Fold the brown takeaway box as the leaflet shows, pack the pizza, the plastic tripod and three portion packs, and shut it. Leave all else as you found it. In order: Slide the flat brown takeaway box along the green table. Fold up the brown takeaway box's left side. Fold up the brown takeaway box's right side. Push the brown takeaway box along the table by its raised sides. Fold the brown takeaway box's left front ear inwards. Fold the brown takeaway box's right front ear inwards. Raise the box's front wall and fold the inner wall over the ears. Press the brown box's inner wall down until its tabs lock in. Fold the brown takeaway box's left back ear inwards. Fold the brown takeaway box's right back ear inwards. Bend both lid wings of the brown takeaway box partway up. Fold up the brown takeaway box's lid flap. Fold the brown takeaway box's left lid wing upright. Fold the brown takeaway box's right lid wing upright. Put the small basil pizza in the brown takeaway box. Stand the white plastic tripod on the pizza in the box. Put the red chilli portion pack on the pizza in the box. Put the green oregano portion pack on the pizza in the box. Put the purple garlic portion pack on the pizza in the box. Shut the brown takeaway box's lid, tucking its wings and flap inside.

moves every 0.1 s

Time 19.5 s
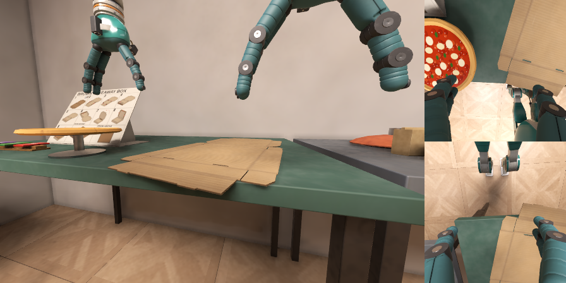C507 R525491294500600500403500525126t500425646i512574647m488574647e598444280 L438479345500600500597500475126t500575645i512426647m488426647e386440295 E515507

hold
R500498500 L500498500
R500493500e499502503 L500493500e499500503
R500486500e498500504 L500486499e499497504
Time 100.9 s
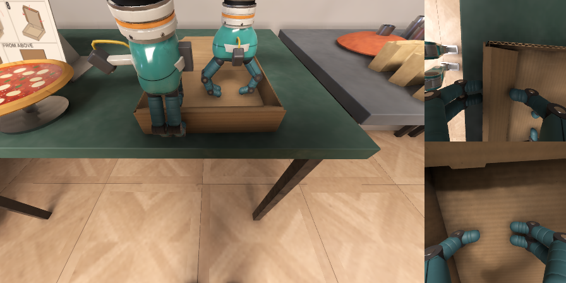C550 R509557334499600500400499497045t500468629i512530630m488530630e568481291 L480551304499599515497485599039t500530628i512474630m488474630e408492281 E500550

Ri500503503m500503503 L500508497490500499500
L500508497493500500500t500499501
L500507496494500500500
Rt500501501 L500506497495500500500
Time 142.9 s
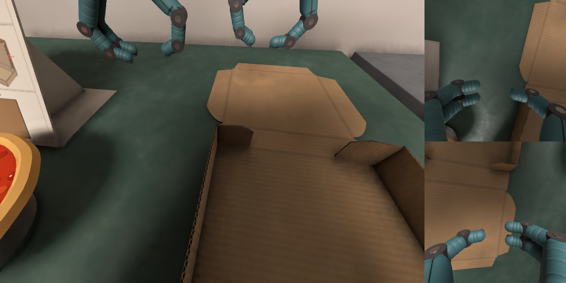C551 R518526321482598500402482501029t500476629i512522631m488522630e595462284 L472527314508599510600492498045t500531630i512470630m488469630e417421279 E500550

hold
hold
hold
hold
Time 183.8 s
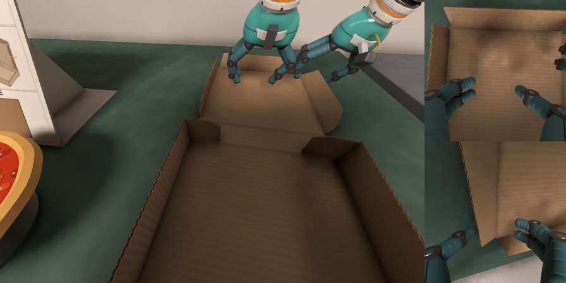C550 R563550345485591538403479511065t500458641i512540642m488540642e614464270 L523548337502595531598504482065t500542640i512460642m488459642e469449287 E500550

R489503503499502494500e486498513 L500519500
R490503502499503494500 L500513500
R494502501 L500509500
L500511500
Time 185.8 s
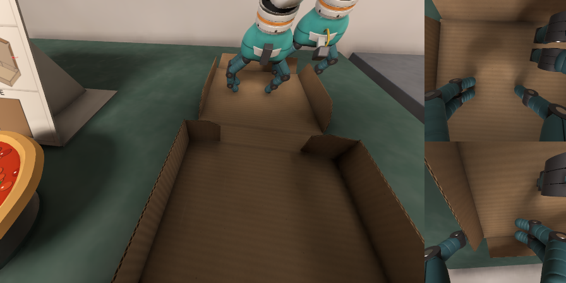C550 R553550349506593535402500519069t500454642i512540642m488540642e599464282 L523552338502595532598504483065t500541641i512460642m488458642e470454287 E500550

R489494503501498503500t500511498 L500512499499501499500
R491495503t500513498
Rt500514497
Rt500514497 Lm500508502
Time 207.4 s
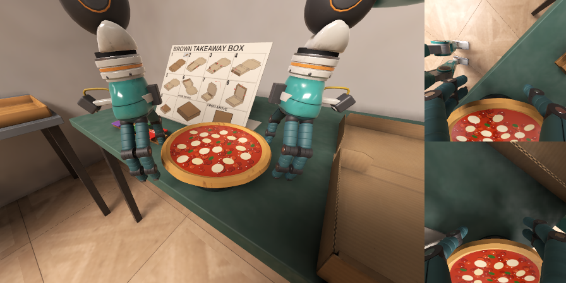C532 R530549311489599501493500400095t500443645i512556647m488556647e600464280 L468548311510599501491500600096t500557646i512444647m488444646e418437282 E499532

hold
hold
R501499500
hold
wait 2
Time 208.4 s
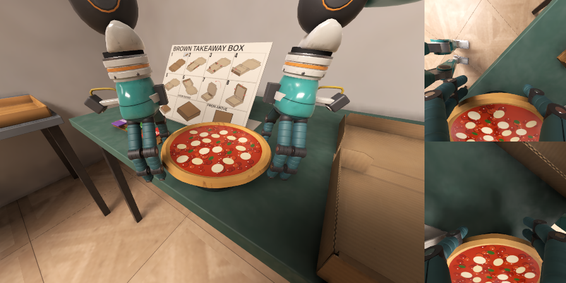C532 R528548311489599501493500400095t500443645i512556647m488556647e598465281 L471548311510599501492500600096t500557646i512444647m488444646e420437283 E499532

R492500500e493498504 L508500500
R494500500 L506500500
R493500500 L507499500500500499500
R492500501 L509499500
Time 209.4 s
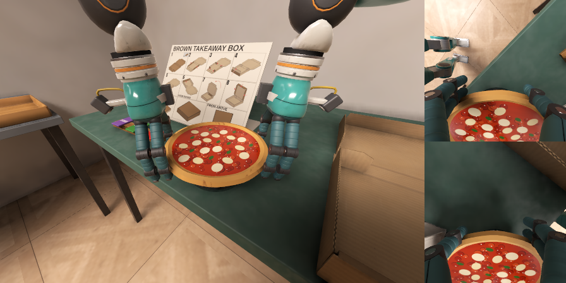C532 R525548311490599501492500400096t500442646i512556647m488556647e596464282 L473548311510599501490500599096t500557645i512444647m488444646e422437284 E499532

R494498500 L506498500
R494496500 L506496500
R493493500t500501500 L507493500
R493491500 L507490500
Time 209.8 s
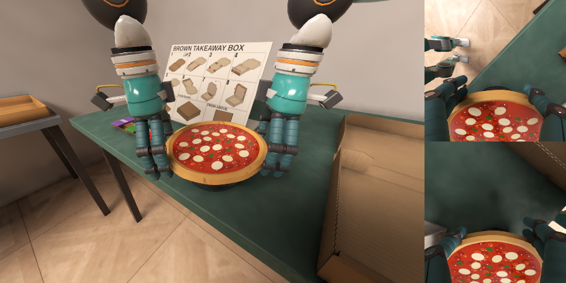C532 R525547311490600501492500400096t500443646i512556647m488556647e596464282 L474547311510600501490500599096t500557646i512444647m488444646e422437283 E499532

R493490500 L507489500m500501501
R493489500 L508489500
R493489500 L508490500
R492488499 L508488500m500501500
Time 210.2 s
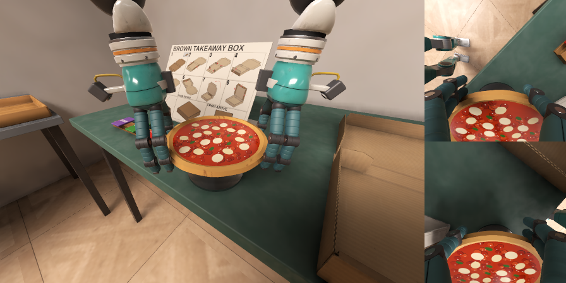C532 R524543311490600501492500400096t500443646i512556647m488555647e596462282 L474543311510600501489500599096t500557646i512444647m488444647e422435282 E499532

R492486499 L508485500t500497500
R492484500t500502500 L508484500
R492485499m500500499 L508485500
R493490499 L508490500
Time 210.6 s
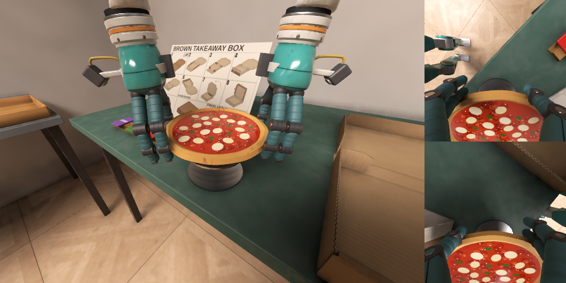C532 R524538311490600501491500400095t500443645i512556647m488555646e596459282 L475537311510600501489500599095t500557645i512444647m488445647e421432281 E499532

hold
Rm500501500 L506498500t500498500
hold
Lm500500499
Lt500499500 B500500498
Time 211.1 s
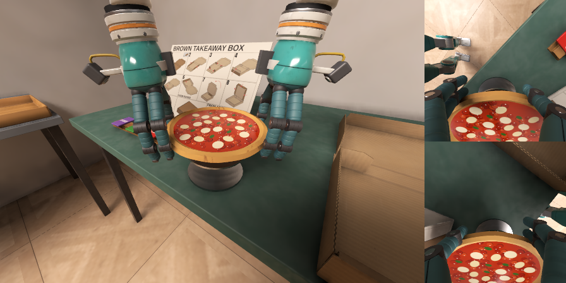C532 R523537311490599501491500400095t500443645i512556647m488556646e596459282 L476537311510599501489500599094t500556645i512444647m488445647e421432280 E499532

B499500496
Lm500499500 B499499494
Rm500500501 B499499491
Lt500500501 B498499489
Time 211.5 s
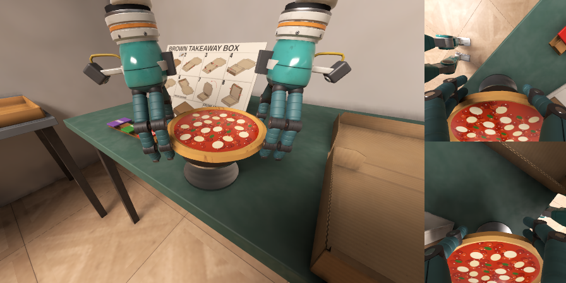C532 R523537311490599501492500400095t500443645i512556647m488556646e595459282 L476537311510599501490500599095t500556645i512444647m488444646e420432280 E499532

R496499500 Lm500499500 B498499487
B498499485
B498499484
Lt500499499 B498499484
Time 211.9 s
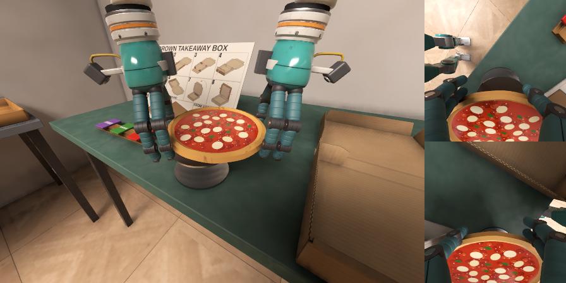C532 R523537311490599501492500400095t500443645i512556647m488556647e595459283 L476537311510599501490500599096t500557646i512444647m488444646e420432280 E499532

B498499484
B498499484
B498499485
B498499486
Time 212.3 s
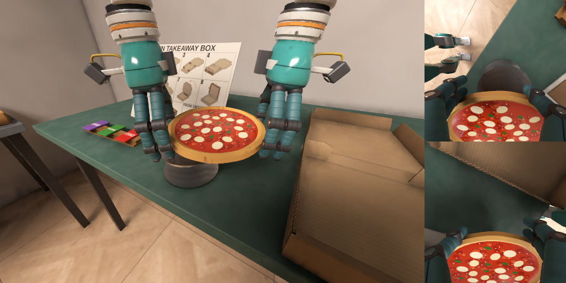C532 R523537311490599501492500400095t500443645i512556647m488556647e595459283 L476537311510599501490500599096t500557645i512444647m488444646e420432280 E499532

Rm500499499 Lm500500501 B498499487
Rt500501500 B498499489
Rt500501500 B498499491
Rt500500501 Lt500500501m500501500 B499499493
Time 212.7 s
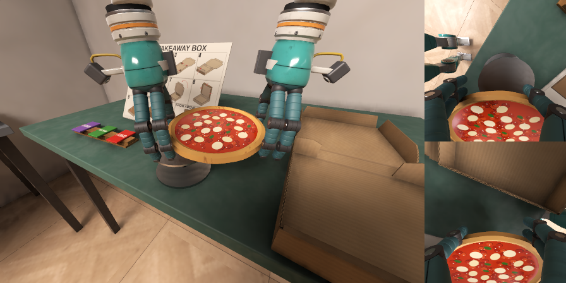C532 R523537311490599501492500400095t500443645i512556647m488555646e595459282 L476537311510599501490500599096t500557645i512444647m488443647e421432280 E499532

Rt500500501
Rt500500501 B500500497
Rt500501500 B499500490
Rt500501499m500501500 Lm500500499 B497499477
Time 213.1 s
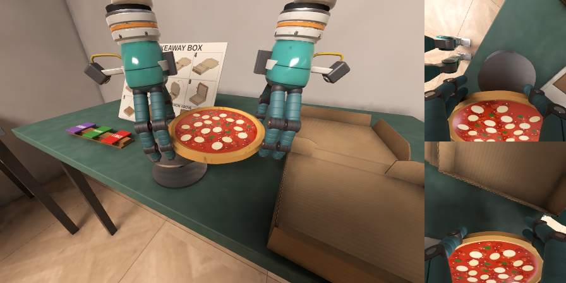C532 R523537311490599501492500400095t500443646i512556647m488555646e595459283 L476537311510599501490500599097t500558646i512444647m488444647e420432280 E499532

B494497463
Rm500501501 Lt500498500 B492496450
B491496441
B490495433
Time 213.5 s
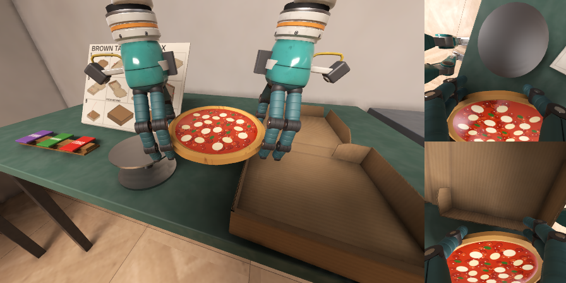C532 R523537311490599501492500400096t500443645i512556647m488557647e593459285 L476537311510599501490500599096t500557646i512444647m488444646e418432279 E499532

B490495430
B490496429
Rm500499500 B490496432
Lm500501501 B491496437
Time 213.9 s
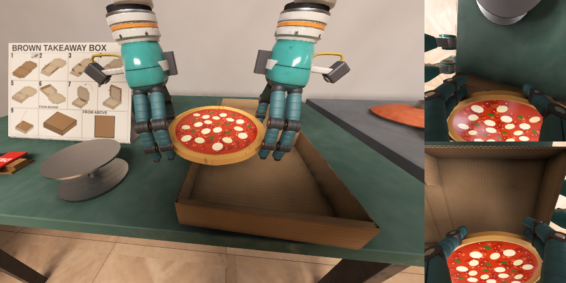C532 R523537311490599501492500400096t500443645i512556647m488556647e593459285 L476537311510599501490500599096t500557646i512444647m488444646e419432279 E499532

Lt500499499 B492496444
B494497455
Rm500499499 B495498469
B497499483
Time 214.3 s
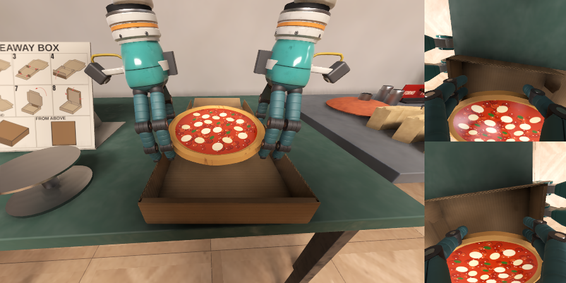C532 R522537311490599501492500400095t500443645i512556647m488556647e594459283 L476537311510599501490500599096t500557645i512444647m488444647e420432280 E499532

hold
hold
Lt500499501
Lm500501500
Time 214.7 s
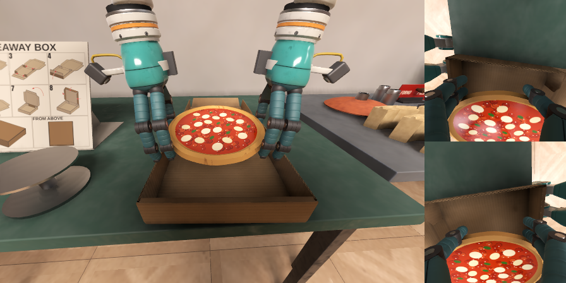C532 R522537311490599501492500400095t500443645i512556647m488555646e595459282 L476537311510599501490500600096t500557645i512444647m488444647e421432281 E499532

Rt500500501
hold
Rt500501501m500500501
hold
Lt500499500
Rt500501500
R499500500 L503500500
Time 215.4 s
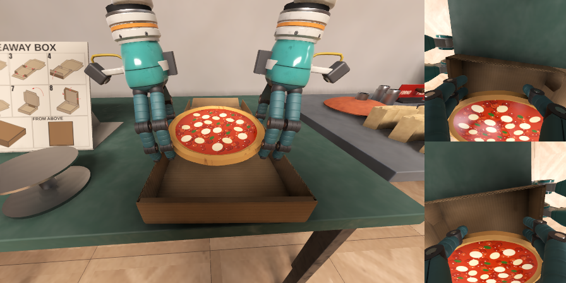C532 R522537311490599501492500400096t500443646i512556647m488556647e595459282 L476537311510599501490500600096t500557646i512444647m488444647e421432281 E499532

R501503501500499500500 L504503502
R503505502 L505505503
R504506503 L506506503m500501499
R505506503 L506506503
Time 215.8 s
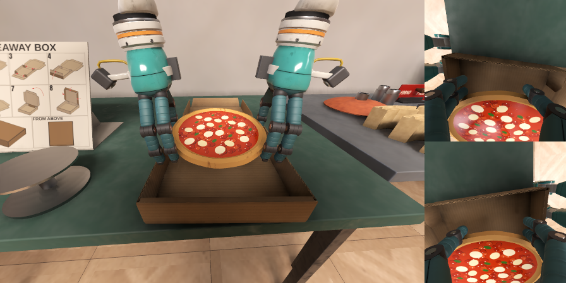C532 R524539312490600500492500400096t500443646i512556647m488556647e596460282 L477539312510599501490500600096t500557646i512444647m488445647e422433282 E499532

R505506503500500500500t500501499 L505506502
R503509502m500499499 L504509502
R501516501 L502515501500500500500m500499500
R500520500 L501520500m500499501
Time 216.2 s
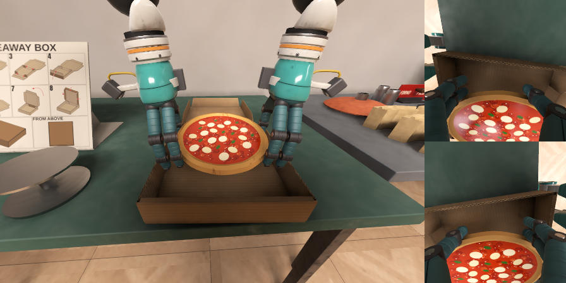C532 R526544313490600500492499400095t500443645i512556647m488556646e596463282 L479544313510599501490500600096t500557646i512444647m488445646e425437284 E499532

R500522500 L500522500
R499521500 L500521500
R499521500 L501521500
R500518500 L501518500
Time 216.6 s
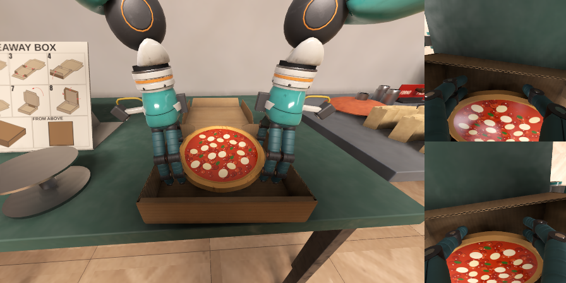C532 R526554313490600500492499400096t500443645i512556647m488556646e595469283 L479554313510599500490501600096t500557646i512444647m488443647e427443286 E499532

R500513500m500499501 L501513500m500501500
R499508500t500501501 L501508500
R499507500 L501506500
R499505500e498500501 L501505500
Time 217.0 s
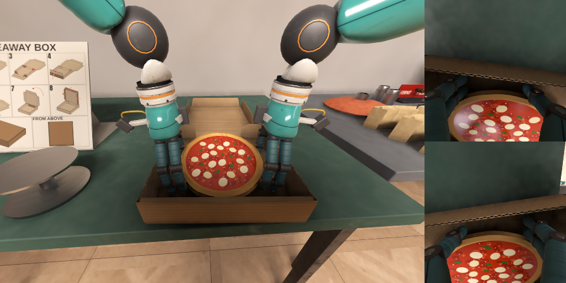C532 R526559313490600500492499400096t500443645i512556647m488556647e595472283 L479558313510599501490500600096t500557646i512444647m488444647e428446287 E499532

Lm500501500
hold
hold
R500500500t500493500i500509500m500507500 L500501500t500508500i500492500m500493500
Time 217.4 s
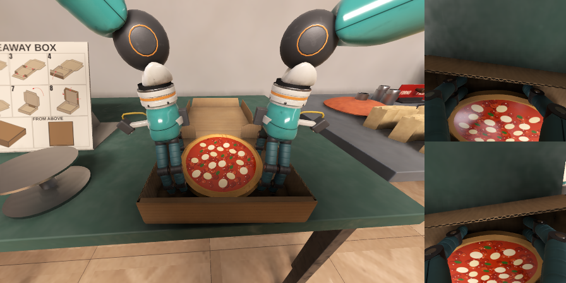C532 R526559313490600500492499400096t500443646i512556647m488556647e594471283 L479559313510599500490501600096t500557646i512444646m488444647e428446288 E499532

R501500500t500481499i500517499m500516500 L499501500t500519499i500484500m500485500
R502500499t500479498i500523498m500520499 L498501499t500521498i500478499m500480499
R503499500t500486498i500516498m500512499 L497501499t500515498i500481498m500487499
R503499500t500496500i500504500 L496499500t500504500i500492499m500495500
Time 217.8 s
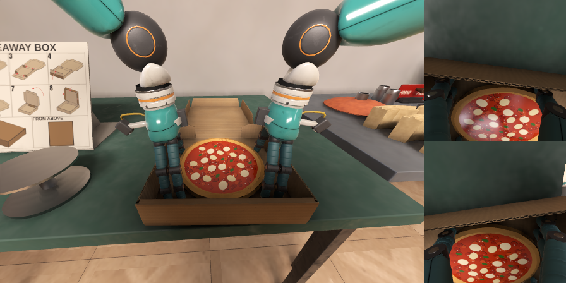C532 R527559313490599500492500400126t500422644i512578645m488575646e595471283 L478559313510599500491500600126t500578644i512421645m488425646e428446288 E499532

R503500500t500502501i500497501 L497499500t500499501i500501500
R503500500 L497500500t500497502i500505502m500501501
R503500500 L497500500t500498501i500504501m500501500
R502500500 L498500500
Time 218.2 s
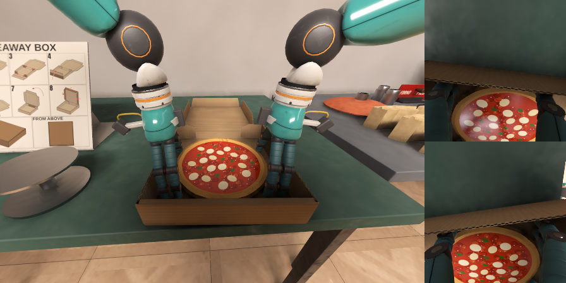C532 R528559313490599500492500400126t500425645i512574646m488574646e596471282 L477559313510599501491500600126t500576645i512425646m488426647e427446287 E499532

R502500500 L498500500
R503500500 L497500500i500501500
R503500500 L497500500
R502500500 L498500500
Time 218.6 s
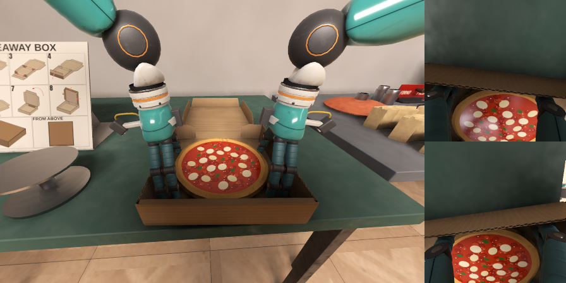C532 R529559313490599500492500400126t500425645i512574646m488574646e597471282 L476559313510599501491500600126t500575646i512426647m488426646e426446287 E499532

R502500500 L498500500
hold
hold
hold
R499495500 L501496500
